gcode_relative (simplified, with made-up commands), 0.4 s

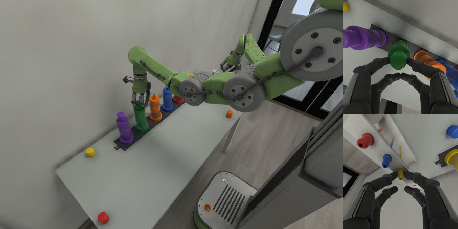R 475 -456 934, 34 -22 -91, 56 83 0, 12, tips 18 -14 146, 18 15 147, -18 16 146, -18 -15 147. L 638 182 943, 2 4 -100, 39 -92 -3, 29, tips 19 17 143, 18 -28 146, -18 -6 141, -18 6 141. Base. Camera 97 611 1507, 45 -57 -69, -77 -64 2

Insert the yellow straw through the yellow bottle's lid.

T1 G91 G1 X-0.5 Y0.2 Z0.3 A0.0 B0.0 C0.0 S0.0
T1 M100 (thumb) 0.0 2.0 -0.2
T1 M100 (index) 0.0 -3.1 -0.5
T1 M100 (middle) 0.0 -2.6 0.1
T1 M100 (ring) 0.0 3.3 -0.9
T2 G91 G1 X-0.9 Y0.6 Z4.4 A0.0 B0.0 C0.0 S43.4
T2 M100 (thumb) 0.0 11.3 2.2
T2 M100 (index) 0.0 -10.1 -0.2
T2 M100 (middle) 0.0 -16.4 2.9
T2 M100 (ring) 0.0 16.6 3.0
